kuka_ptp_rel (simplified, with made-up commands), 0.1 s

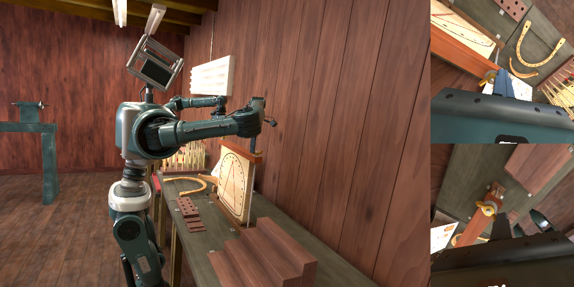R joints 106 34 -88 91 -77 100 -82, 480 -144 433, 1 0 -100, -64 -77 -1, 0. L joints 115 52 -100 93 -75 99 64, 476 280 432, 0 1 -100, -39 92 1, 0. Torso joints 471. Base. Camera -55 -1059 653, 35 92 -19, 94 -34 8

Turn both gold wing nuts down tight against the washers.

R: PTP_REL {A1 -0.40, A2 -2.17, A3 0.11, A4 -2.65, A5 -0.64, A6 -0.27, A7 -3.13}
L: PTP_REL {A1 -0.47, A2 -0.99, A3 -0.21, A4 -3.20, A5 -0.44, A6 -0.27, A7 1.61}
L: GRIP(0.2)
